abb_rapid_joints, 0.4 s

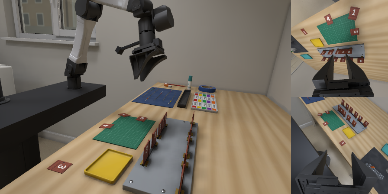R joints -22 -62 149 70 50 120, 224 -217 200, 52 48 -71, 71 -70 5, 75. L joints 15 20 83 57 72 2, 432 146 171, 22 -38 -90, 31 90 -31, 37. Camera 604 -447 278, -23 93 -28, 97 25 6
T_ROB_R: MoveAbsJ [-22.0,-61.8,148.8,69.6,50.4,120.0], vmax, fine, tool0;
T_ROB_R: g_MoveTo 75.0;
T_ROB_L: MoveAbsJ [14.7,20.3,83.3,57.3,71.7,1.7], vmax, fine, tool0;
T_ROB_L: g_MoveTo 37.0;

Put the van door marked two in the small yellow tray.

T_ROB_L: MoveAbsJ [17.6,37.5,59.4,69.0,66.8,-37.9], vmax, fine, tool0;
T_ROB_L: g_MoveTo 33.0;
